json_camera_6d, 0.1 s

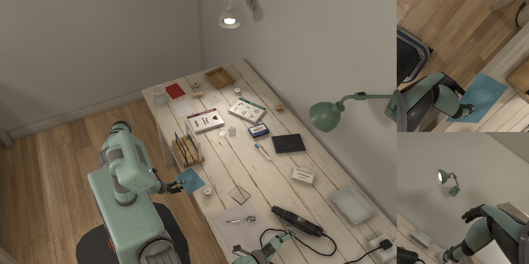R 300 386 1238, 64 6 77, 55 -73 -41, 73, tips 13 -3 104, 18 82 105, 3 82 106. L -76 263 1748, 92 -27 29, 1 -71 -70, 12, tips 13 -23 104, 12 -57 105, 5 -36 62. Base. Camera 1462, -6 -67 -74
{"right": {"position": [0.300, 0.386, 1.238], "rotation": [-0.534, -0.685, 0.495, 0.553, -0.726, -0.409], "gripper": 0.073, "thumb": [0.013, -0.003, 0.104], "index": [0.018, 0.082, 0.105], "middle": [0.003, 0.082, 0.106]}, "left": {"position": [-0.076, 0.263, 1.748], "rotation": [-0.393, -0.650, 0.650, 0.011, -0.710, -0.704], "gripper": 0.012, "thumb": [0.013, -0.023, 0.104], "index": [0.012, -0.057, 0.105], "middle": [0.005, -0.036, 0.062]}, "base": [0.000, 0.000, 0.000]}

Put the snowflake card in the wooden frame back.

{"right": {"position": [0.300, 0.386, 1.238], "rotation": [-0.534, -0.685, 0.495, 0.553, -0.726, -0.409], "gripper": 0.073, "thumb": [0.012, -0.003, 0.105], "index": [0.018, 0.082, 0.105], "middle": [0.003, 0.082, 0.106]}, "left": {"position": [-0.076, 0.263, 1.748], "rotation": [-0.393, -0.650, 0.650, 0.011, -0.710, -0.704], "gripper": 0.007, "thumb": [0.013, -0.026, 0.104], "index": [0.013, -0.053, 0.105], "middle": [0.005, -0.036, 0.062]}, "base": [0.000, 0.000, 0.000]}
